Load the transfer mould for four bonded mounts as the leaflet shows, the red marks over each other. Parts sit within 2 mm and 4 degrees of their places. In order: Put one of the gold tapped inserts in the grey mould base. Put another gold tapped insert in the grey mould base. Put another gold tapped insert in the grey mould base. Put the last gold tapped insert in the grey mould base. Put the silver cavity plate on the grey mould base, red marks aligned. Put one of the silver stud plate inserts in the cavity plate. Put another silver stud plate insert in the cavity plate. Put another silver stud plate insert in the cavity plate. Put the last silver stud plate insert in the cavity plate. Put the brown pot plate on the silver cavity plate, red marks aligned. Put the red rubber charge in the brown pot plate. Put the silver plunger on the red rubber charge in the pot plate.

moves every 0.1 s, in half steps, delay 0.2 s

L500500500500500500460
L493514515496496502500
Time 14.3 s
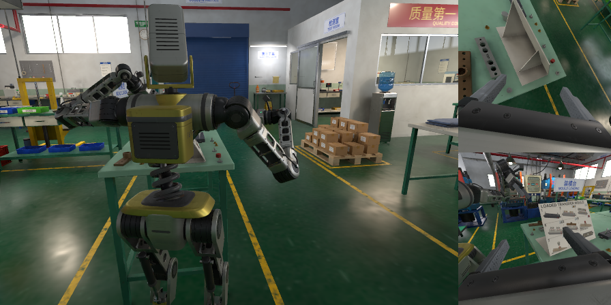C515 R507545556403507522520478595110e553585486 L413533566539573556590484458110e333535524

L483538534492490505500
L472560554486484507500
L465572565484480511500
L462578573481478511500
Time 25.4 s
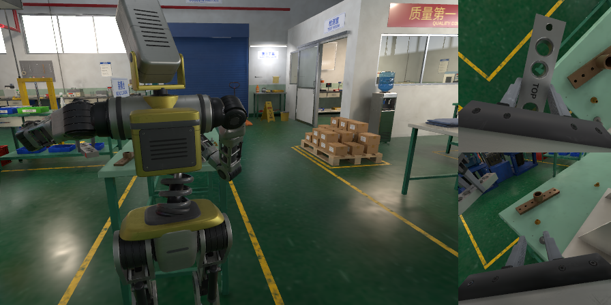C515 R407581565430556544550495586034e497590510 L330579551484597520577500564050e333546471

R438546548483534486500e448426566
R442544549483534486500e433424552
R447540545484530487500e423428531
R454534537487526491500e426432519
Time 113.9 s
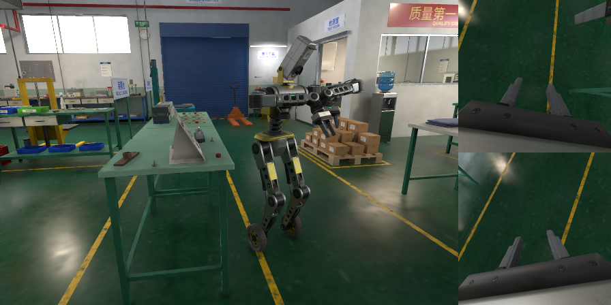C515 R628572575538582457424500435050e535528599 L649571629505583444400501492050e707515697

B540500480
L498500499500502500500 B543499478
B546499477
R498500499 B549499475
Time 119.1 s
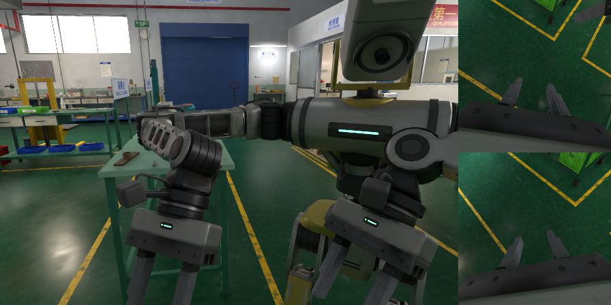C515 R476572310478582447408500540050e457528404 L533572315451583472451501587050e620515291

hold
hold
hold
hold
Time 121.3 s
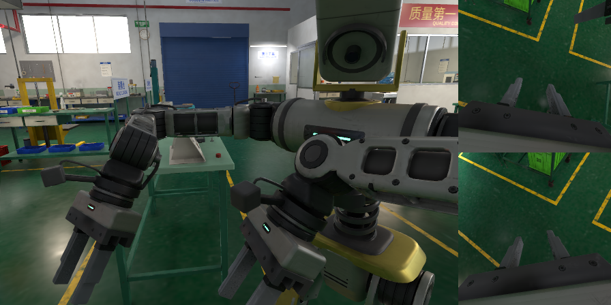C515 R442572326464582455422500563050e448528422 L498571316446583486476501597050e574515269

L499500502 B531499433
B532498430
B534498428
B535497425
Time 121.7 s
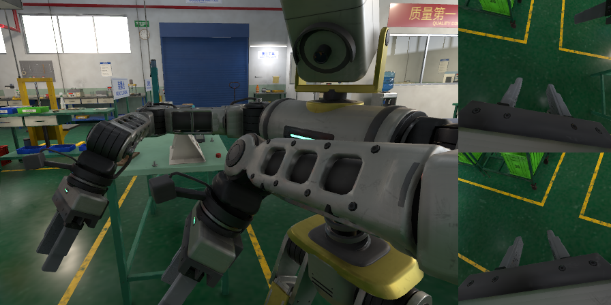C515 R422572344456582463435500576050e446528436 L476572323444583496494501600050e541515263

B536497422
B537497420
B538498418
B539497416
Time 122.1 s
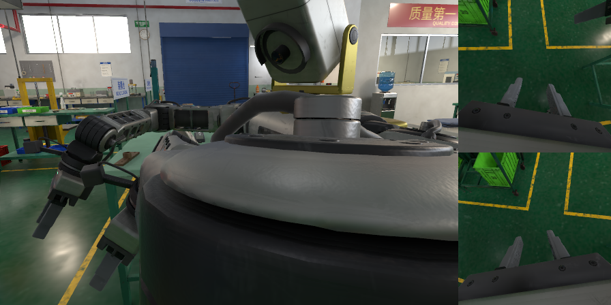C515 R404572368449582473453500588050e447528454 L451572337444583508516501599050e502515264

B539497415
B540497414
B540497412
B541496411
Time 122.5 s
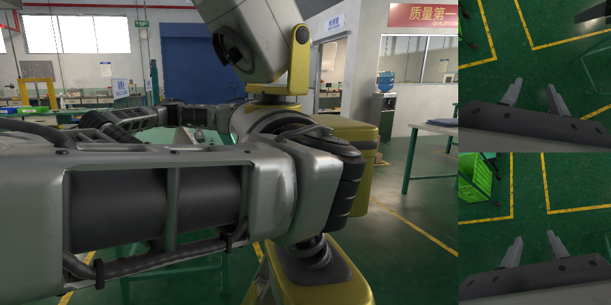C515 R390572400444582486477500597050e453528472 L428572358448583522540501592050e459515275

R501502503 B541496411
B541497411
R500500500 B541497411
B541497411
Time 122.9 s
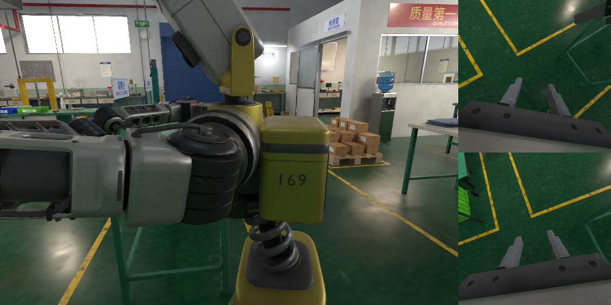C515 R385572437443582501503500600050e464528490 L410572386456583535562501578050e419515297

B541497412
B541497413
B540497414
B539497415
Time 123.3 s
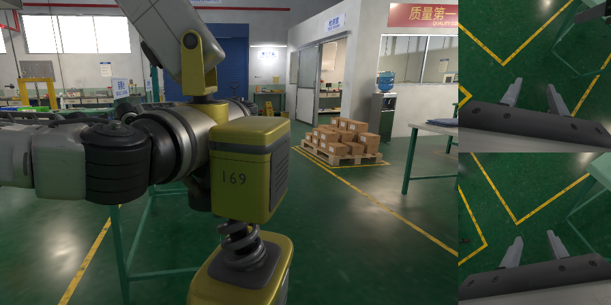C515 R389572474445582516529500596050e480528504 L400572418466583545581501559050e385515330

B538497417
B538497419
B537497421
B536497423
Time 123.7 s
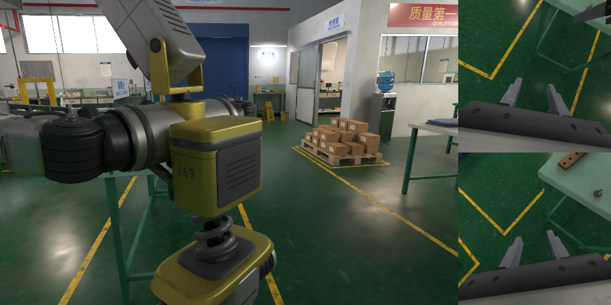C515 R402572507451582529552500586050e497528513 L399572450479583552593501537050e362515368

B534498425
B533498428
B532498431
B531498435
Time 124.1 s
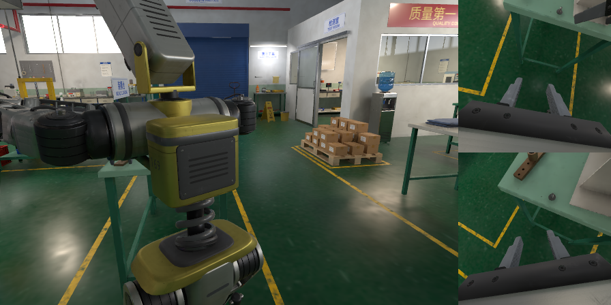C515 R420572533459582540570500572050e515528518 L404572478491583555599501515050e350515407

B529498438
B527499442
B525499445
R498500499 B523499449
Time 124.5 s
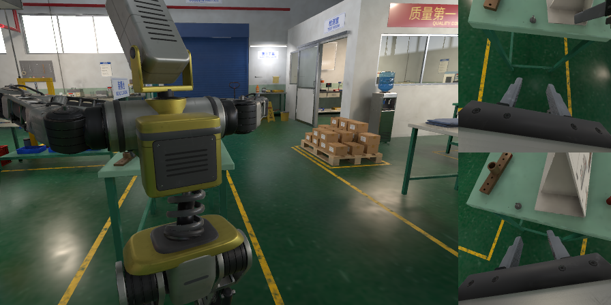C515 R440572552467582547583500557050e530528518 L414572501502583556600501495050e347515442

B522499453
B520499458
L498500499 B518499462
B515500466
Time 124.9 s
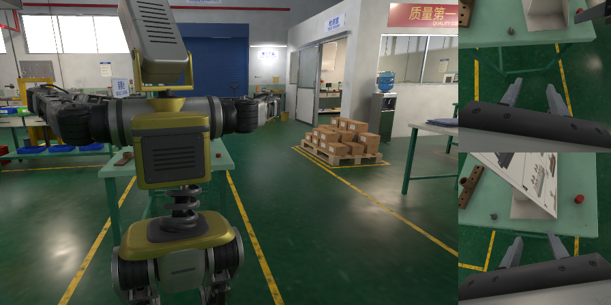C515 R458572563475582552590500543050e542528516 L425572517511583555598501480050e350515469

B513500471
B511500475
B510500480
R499500502 B507500485
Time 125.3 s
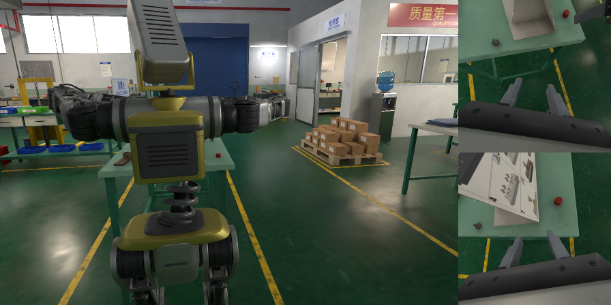C515 R472572569480582554594500534050e550528514 L433572527516583554595501470050e354515487

R497500501 L498500499 B505500490
B503500494
B505500499
B517500503
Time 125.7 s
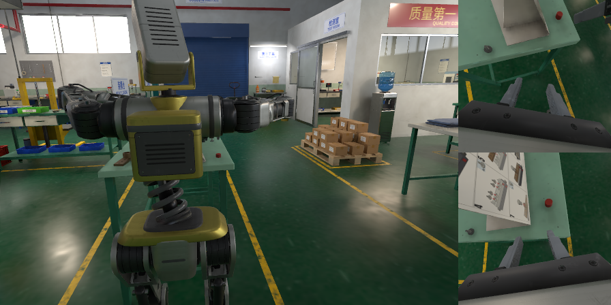C515 R478572572483582555596500529050e553528513 L437572531519583553594501466050e356515495

B533500505
B544500506
B546500506
B539500505
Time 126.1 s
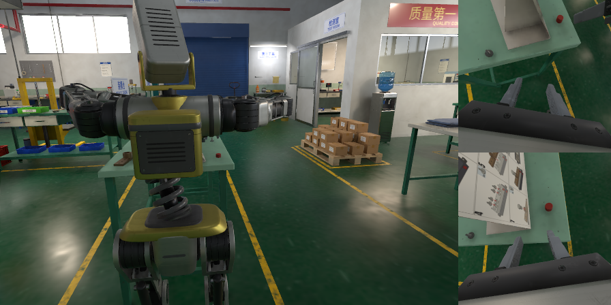C515 R476572578483582555596500530050e552528520 L436571537519582553594501466050e355515501

B523500503
hold
hold
hold
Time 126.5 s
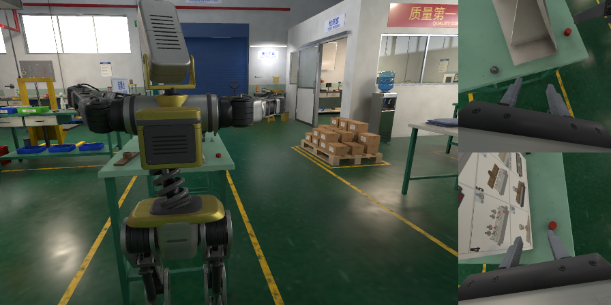C515 R472573596482582554595500531050e549528538 L433572554518583553595501467050e352515516

hold
hold
hold
R484510473500496500484 L470500509500492500500
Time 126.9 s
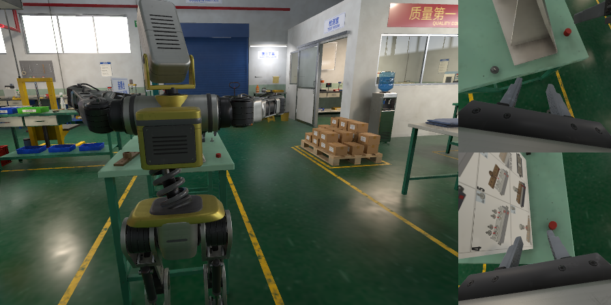C515 R472572595482582554595500531050e549528537 L433572553518583553595501467050e352515515

R465522447498492499500 L436500521500484500500
R451532425498488499500 L409500530500478500500
R442538417498484499500 L397500534500474500500
R436540415498482499500 L393500536500472500500e451504442
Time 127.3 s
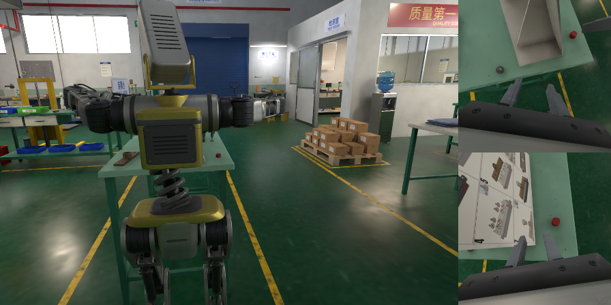C515 R469574589481582554594500534034e548529538 L427572555515583554596501473050e348516512

R432540418498482499500 L392500535500472500500e456504443
R425542425498484499500 L392500535503474499500e464506446
R417542437497488501500 L392502535502474501500
R408538462497490501500e412524526 L391500536500472500500
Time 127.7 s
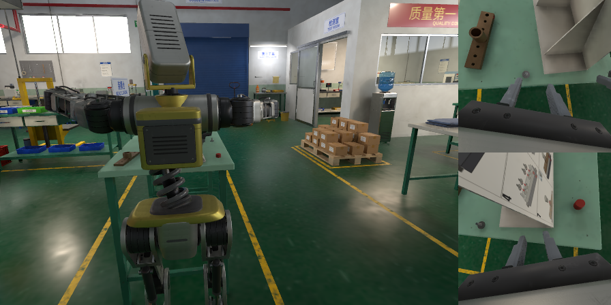C515 R456582572475583550589500545034e541534541 L404571563504583556600500492050e338518500

R399534487498488499500e407518523 L392500535500472500500
R394528510498486499500e404514516 L392500535502472501500
R394522524498484499500e408510510 L395500534502474501500
R396518535498478499500 L404500531500476500500
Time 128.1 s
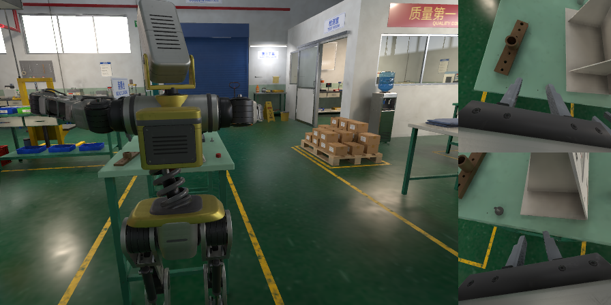C515 R436591563471584547585500552034e524539546 L381572570493582556599500512050e332520490

R397516541498474499500 L417500525500478500500
R406510542499476502500 L443498518500484500500
R421506537499480502500 L467498510502492501500
R447504527500486500500 L487498506
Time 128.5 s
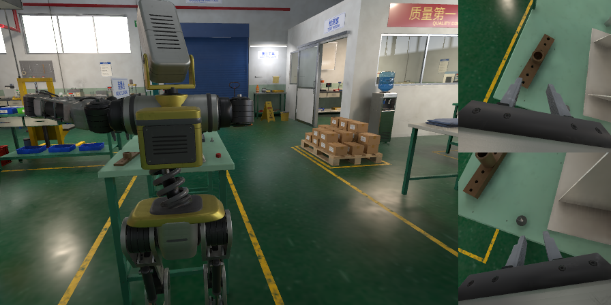C515 R414595569466585541577500564034e505541547 L361572577483582554596500529050e330521486

R468502517502492501500
R486500510
hold
R501500503500500500500 L501500498
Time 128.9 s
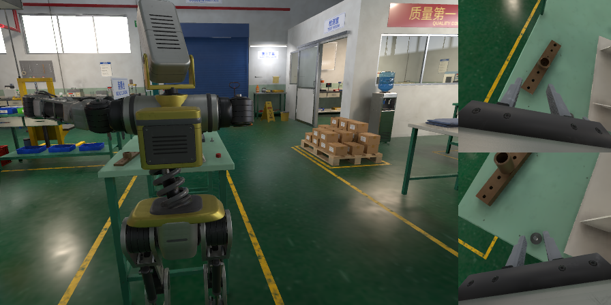C515 R401596575462585537569500572034e494542546 L356571578481582554595500533050e330521486

hold
hold
hold
R500514500
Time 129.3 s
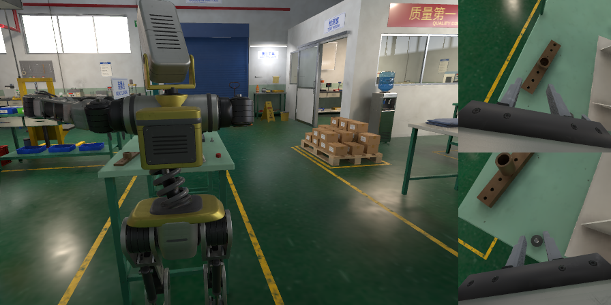C515 R401596575461585537569500572034e493542545 L356571578481582554595500533050e330521486

R500526500
R500532500
R499528502
R500522500
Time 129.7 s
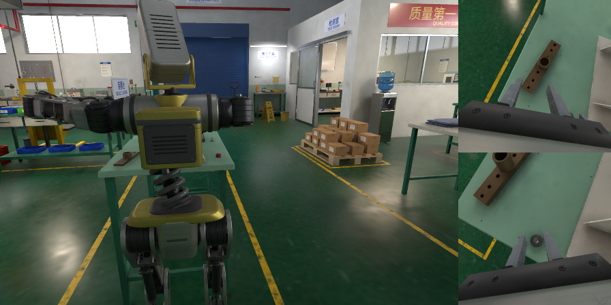C515 R401600575461585537569500572034e493543545 L356571578481582554595500533050e330521486

R500514500
hold
R500502500
R500500500500500500466
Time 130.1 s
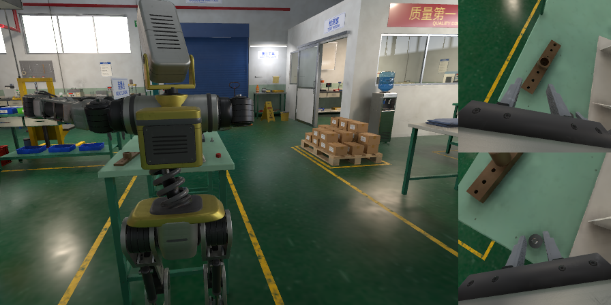C515 R401604576461585537569500572034e493546544 L356571578481582554595500533050e330521486

hold
hold
hold
hold
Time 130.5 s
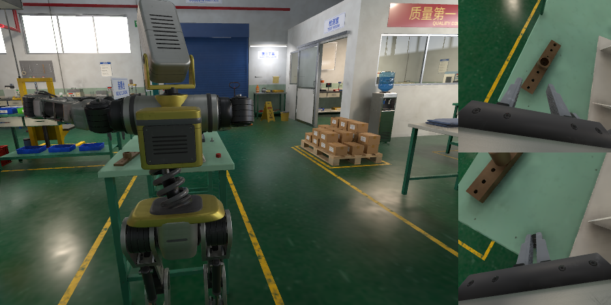C515 R401604576461585537569500572008e492546544 L356571578481582554595500533050e330521486

R500494500
R502486497
R516468482500502500500
R536452463500504500500
R554446447500508500500
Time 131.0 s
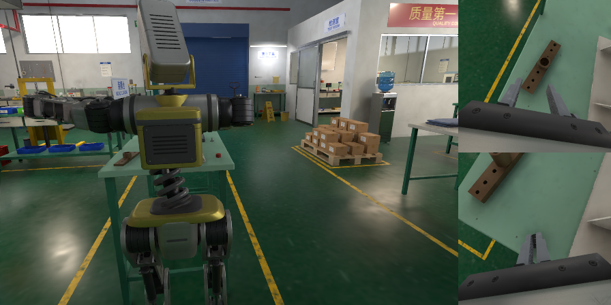C515 R401602575461585537569500572008e493545545 L356571578481582554595500533050e330521486

R565450437498510499500e559472512
R575452439498510499500e563468510
R581452448498508499500
R588454459498510499500
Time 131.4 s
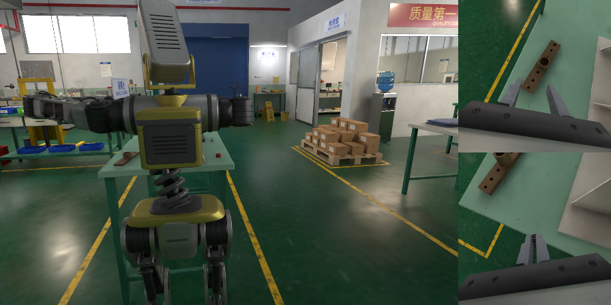C515 R413591563463584539573500568008e503540547 L356571578481582554595500532050e330521486

R594452473498510499500
R596452484500510500500
R597454489500512500500
R589458495499512497500e581468481
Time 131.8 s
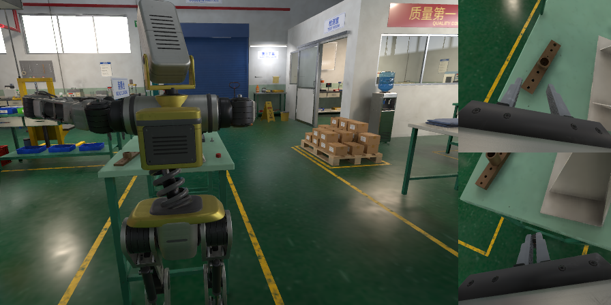C515 R432581556466585541577500563008e519534548 L356571578481582554595500532050e330522486

R577464500499508497500
R554476501498506499500
R532488502
R513494501
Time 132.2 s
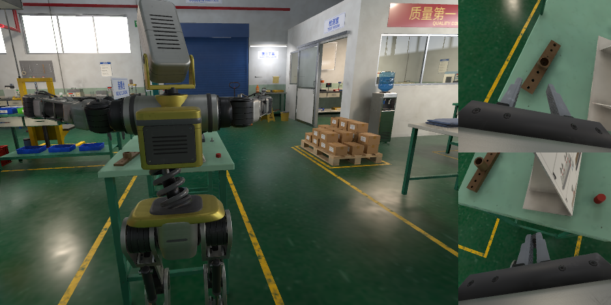C515 R449573555469585543582500558008e536529544 L356571578481582555595500533050e330521486

hold
hold
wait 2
L499516521498492499518
L496532543498484499500
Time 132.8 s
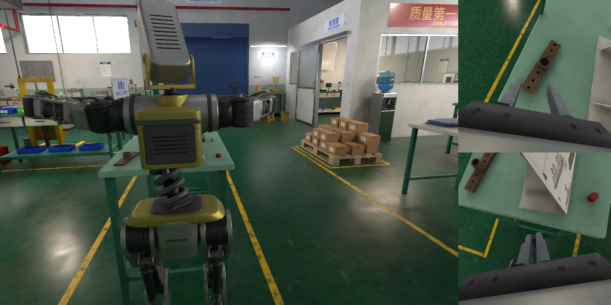C515 R452572555470585543582500557008e540528542 L356571578481582554595500533050e330521486

L496548562498478499500
L495552571500476500500e542512575
L495556573500474500500e552516581
L497556572498474499500e559518579
